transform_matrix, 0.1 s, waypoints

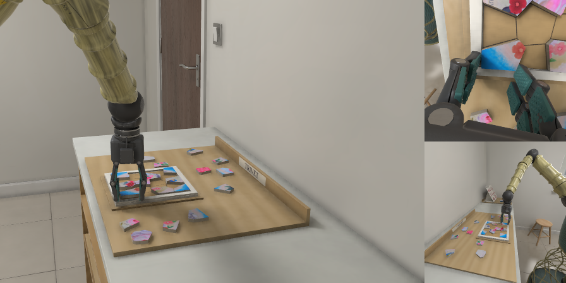R 576 -181 853, 0 0 -100, 97 -23 0, 51. Camera 365 -1326 1342, 34 89 -29, 94 -35 2
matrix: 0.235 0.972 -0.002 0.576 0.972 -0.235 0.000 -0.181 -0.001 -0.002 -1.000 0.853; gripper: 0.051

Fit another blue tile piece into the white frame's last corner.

matrix: 0.239 0.971 -0.007 0.576 0.971 -0.239 -0.002 -0.181 -0.003 -0.006 -1.000 0.849; gripper: 0.048
